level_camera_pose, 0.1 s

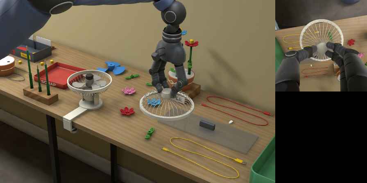R 111 680 1242, -1 100 1, -67 -1 74, 26, tips 0 -24 175, 15 25 177, -15 24 177. Base. Camera 903, 1 49 87, 100 -1 0
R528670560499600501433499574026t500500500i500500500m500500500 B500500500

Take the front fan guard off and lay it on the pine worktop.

R538675552500600500433500574011t500532485i500473489m500474490
